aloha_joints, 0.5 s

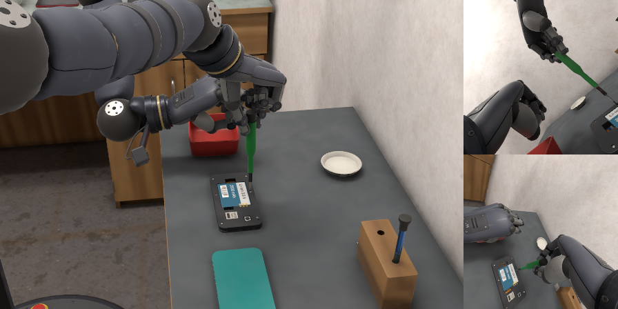R joints 58 44 -90 110 38 -44 30, 481 -84 1020, 7 -3 -100, 66 75 2, 1, tips 17 37 124, 17 62 125, 7 45 63, -10 43 56, -22 42 51. L joints 17 11 -82 74 -78 -88 105, 474 34 961, 83 26 -49, -51 2 -86, 0, tips 21 -44 81, 17 -48 124, 6 -44 74, -10 -40 66, -23 -38 60. Torso joints 920. Base. Camera 509 -868 1489, -6 83 -56, 100 7 -1
[0.305, 0.183, -1.439, 1.284, -1.363, -1.541, 1.833, 0.00, 0.021, -0.044, 0.081, 0.017, -0.048, 0.124, 0.006, -0.044, 0.074, -0.010, -0.040, 0.066, -0.023, -0.038, 0.060, 1.017, 0.768, -1.565, 1.911, 0.669, -0.772, 0.526, 0.01, 0.017, 0.037, 0.124, 0.017, 0.062, 0.125, 0.007, 0.045, 0.063, -0.010, 0.043, 0.056, -0.022, 0.042, 0.051, 0.920, 0.000, 0.000, 0.000]

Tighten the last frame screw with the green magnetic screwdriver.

[0.306, 0.184, -1.439, 1.286, -1.362, -1.540, 1.831, 0.00, 0.021, -0.044, 0.081, 0.017, -0.048, 0.125, 0.006, -0.044, 0.075, -0.010, -0.040, 0.066, -0.023, -0.038, 0.060, 1.227, 0.759, -1.772, 1.817, 1.132, -0.565, -0.016, 0.00, 0.020, 0.056, 0.117, 0.018, 0.044, 0.119, 0.007, 0.045, 0.063, -0.010, 0.042, 0.056, -0.021, 0.041, 0.051, 0.920, 0.000, 0.000, 0.000]
